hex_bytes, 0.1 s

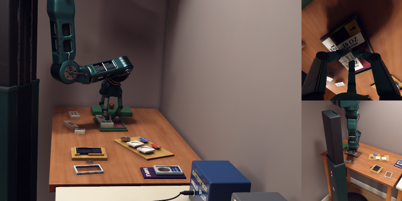R -144 492 1883, -1 100 -1, 70 0 -71, 22, tips 0 -23 151, 11 6 151, -18 11 151. Base. Camera 1393, 2 21 98, 100 -7 0

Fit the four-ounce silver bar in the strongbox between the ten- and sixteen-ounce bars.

800800800800800800DD88007CC80D81A80D8017CC82780D800800800
